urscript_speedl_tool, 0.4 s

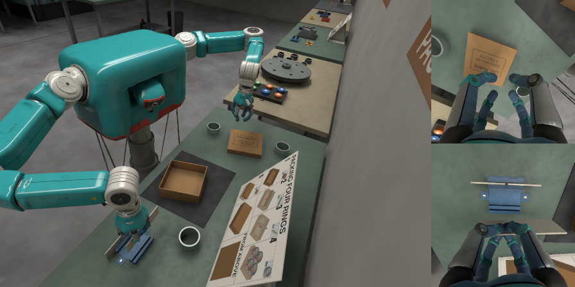R -169 652 339, 2 100 0, 93 -1 36, 1, tips 0 -7 122, 7 0 123, 0 7 122, -8 0 122. L 163 583 868, 0 100 0, -58 0 -81, 32, tips 0 22 123, 23 0 123, 0 -23 123, -23 0 123. Base. Camera 766, 6 65 76, 100 -9 0

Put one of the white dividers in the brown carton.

speedl(in_tool([0.150, 0.152, -0.017, 0.01, 0.00, -0.20]), a=5) # right
rq_move(255) # right
set_thumb([0.000, 0.000, 0.000]) # right
set_index([0.000, 0.000, 0.000]) # right
set_middle([0.000, 0.000, 0.000]) # right
set_ring([0.000, 0.000, 0.000]) # right
speedl(in_tool([0.000, 0.000, 0.000, 0.00, 0.00, 0.00]), a=5) # left
rq_move(191) # left
set_thumb([0.000, 0.000, 0.000]) # left
set_index([0.000, 0.000, 0.000]) # left
set_middle([0.000, 0.000, 0.000]) # left
set_ring([0.000, 0.000, 0.000]) # left
set_base([0.000, 0.000, 0.000])
